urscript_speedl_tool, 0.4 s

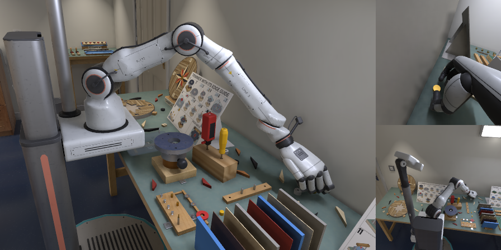R 485 597 806, 37 92 9, 42 -8 -90, 20, tips 24 38 155, 24 96 156, 9 62 105, -14 57 94, -30 55 85. Base. Camera 1434, 2 41 91, 100 -4 0

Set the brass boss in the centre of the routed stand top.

speedl(in_tool([-0.007, -0.001, 0.018, 0.00, 0.00, 0.00]), a=5)
rq_move(218)
set_thumb([0.000, 0.000, 0.000])
set_index([0.000, 0.000, 0.000])
set_middle([0.000, 0.000, 0.000])
set_ring([0.000, 0.000, 0.000])
set_little([0.000, 0.000, 0.000])
set_base([0.000, 0.000, 0.000])
